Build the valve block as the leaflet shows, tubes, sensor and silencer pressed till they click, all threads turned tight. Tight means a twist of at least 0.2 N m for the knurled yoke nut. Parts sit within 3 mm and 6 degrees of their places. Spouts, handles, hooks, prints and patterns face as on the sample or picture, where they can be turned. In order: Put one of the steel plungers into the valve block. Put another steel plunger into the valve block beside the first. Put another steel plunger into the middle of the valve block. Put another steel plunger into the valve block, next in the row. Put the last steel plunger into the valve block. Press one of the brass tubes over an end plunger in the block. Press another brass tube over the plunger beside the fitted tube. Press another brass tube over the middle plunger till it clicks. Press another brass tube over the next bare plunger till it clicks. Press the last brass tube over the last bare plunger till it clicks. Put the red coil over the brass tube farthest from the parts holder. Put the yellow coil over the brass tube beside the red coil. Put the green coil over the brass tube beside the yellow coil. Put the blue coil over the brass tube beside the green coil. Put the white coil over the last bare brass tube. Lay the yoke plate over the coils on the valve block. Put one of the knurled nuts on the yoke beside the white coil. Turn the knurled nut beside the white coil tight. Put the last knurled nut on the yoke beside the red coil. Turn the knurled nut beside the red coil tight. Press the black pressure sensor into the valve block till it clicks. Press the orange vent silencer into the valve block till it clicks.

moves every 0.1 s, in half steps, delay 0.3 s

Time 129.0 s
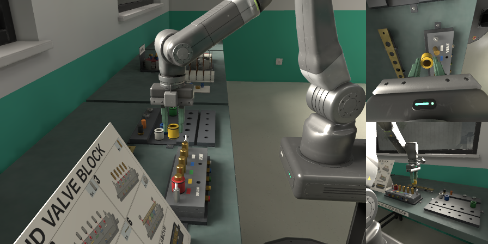C523 R492590449500600501599500489031e565475454

R514514423
R509520455
R504522484
R502514499
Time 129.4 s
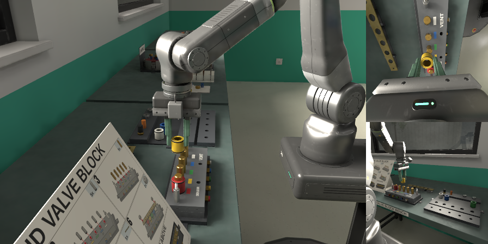C523 R495590427500600501599500489031e567476446

hold
hold
hold
hold
